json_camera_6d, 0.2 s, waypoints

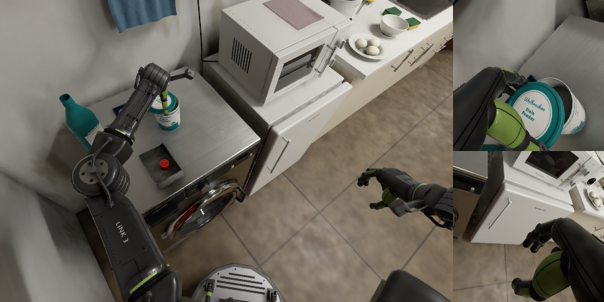R 398 119 653, -8 51 86, -11 -86 50, 50, tips 15 14 124, 24 79 125, 6 79 126, -10 40 66, -21 40 59. L -234 -184 840, -9 50 86, 39 81 -43, 96, tips 15 15 122, 22 -107 124, 4 -107 125, -12 -103 121, -28 -101 104. Camera 812, 8 -51 -86
{"right": {"position": [0.398, 0.119, 0.653], "rotation": [-0.991, 0.058, -0.123, -0.113, -0.856, 0.504], "gripper": 0.050, "thumb": [0.015, 0.014, 0.124], "index": [0.024, 0.079, 0.125], "middle": [0.006, 0.079, 0.126], "ring": [-0.010, 0.040, 0.066], "little": [-0.021, 0.040, 0.059]}, "left": {"position": [-0.234, -0.184, 0.840], "rotation": [0.915, -0.298, 0.273, 0.393, 0.812, -0.431], "gripper": 0.096, "thumb": [0.015, 0.015, 0.122], "index": [0.022, -0.107, 0.124], "middle": [0.004, -0.107, 0.125], "ring": [-0.012, -0.103, 0.121], "little": [-0.028, -0.101, 0.104]}}

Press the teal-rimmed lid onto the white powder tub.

{"right": {"position": [0.398, 0.119, 0.653], "rotation": [-0.991, 0.058, -0.123, -0.113, -0.857, 0.504], "gripper": 0.050, "thumb": [0.015, 0.014, 0.125], "index": [0.024, 0.079, 0.125], "middle": [0.006, 0.079, 0.126], "ring": [-0.010, 0.040, 0.066], "little": [-0.021, 0.040, 0.059]}, "left": {"position": [-0.250, -0.187, 0.846], "rotation": [0.900, -0.325, 0.291, 0.424, 0.804, -0.416], "gripper": 0.092, "thumb": [0.013, 0.004, 0.125], "index": [0.021, -0.101, 0.126], "middle": [0.005, -0.105, 0.125], "ring": [-0.012, -0.100, 0.123], "little": [-0.028, -0.102, 0.104]}}
